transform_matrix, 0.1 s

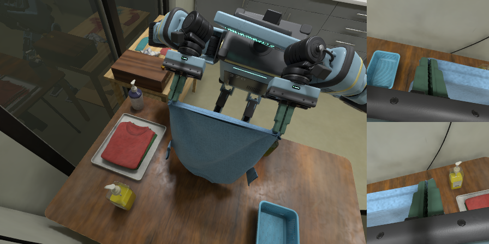R 664 -174 481, 84 6 -54, 8 -100 1, 3. L 638 118 482, 85 6 -53, 8 -100 1, 3. Base. Camera 980 -9 871, -53 -22 -82, -43 90 4
right matrix: 0.533 0.077 0.843 0.664 0.046 -0.997 0.062 -0.174 0.845 0.005 -0.535 0.481; gripper: 0.003
left matrix: 0.526 0.080 0.846 0.638 0.047 -0.997 0.065 0.118 0.849 0.006 -0.529 0.482; gripper: 0.003
base: 0.000 0.000 0.000

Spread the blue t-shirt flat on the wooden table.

right matrix: 0.540 0.077 0.838 0.650 0.044 -0.997 0.063 -0.173 0.840 0.003 -0.542 0.497; gripper: 0.001
left matrix: 0.534 0.080 0.842 0.623 0.046 -0.997 0.066 0.119 0.844 0.003 -0.536 0.498; gripper: 0.000
